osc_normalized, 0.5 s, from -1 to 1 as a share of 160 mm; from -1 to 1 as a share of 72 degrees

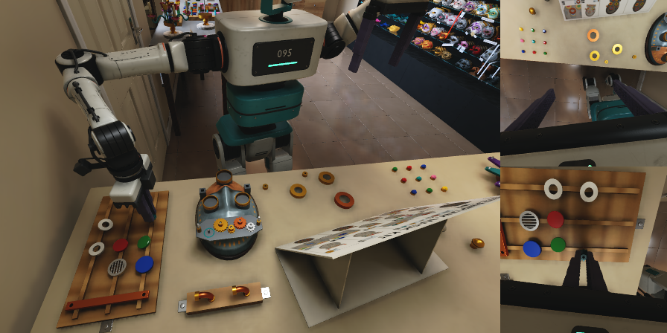R 359 -481 57, 0 1 -100, -94 34 0, 12. L 331 170 380, 0 0 -100, 0 -100 0, 128. Base. Camera 791 -383 610, -65 29 -70, 38 93 4

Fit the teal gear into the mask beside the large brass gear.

[0.327, 0.356, 0.428, -0.002, -0.003, 0.048, 0.87, 0.000, 0.000, 0.000, 0.000, 0.000, 0.000, -1.00, 0.000, 0.000, 0.000]
